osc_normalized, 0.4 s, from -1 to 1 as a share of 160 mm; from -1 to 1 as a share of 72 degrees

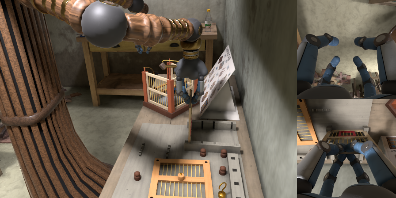R 658 -173 199, 0 0 -100, 79 61 0, 6, tips 0 -13 177, 10 -3 175, -3 12 177, -13 3 177. L 367 939 105, 0 1 -100, 67 -74 -1, 60, tips 0 40 179, 39 0 179, 0 -40 179, -40 0 179. Camera 584 -1123 673, -9 89 -44, 100 7 -7

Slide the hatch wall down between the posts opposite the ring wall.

[-0.074, 0.200, 0.428, -0.001, 0.003, -0.040, 1.00, 0.000, 0.006, -0.003, 0.006, 0.013, 0.000, 0.000, 0.000, 0.000, 0.000, -0.010, -0.003, -0.002, 0.000, 0.001, 0.000, 0.000, 0.000, 0.38, 0.000, 0.000, 0.000, 0.000, 0.000, 0.000, 0.000, 0.000, 0.000, 0.000, 0.000, 0.000]
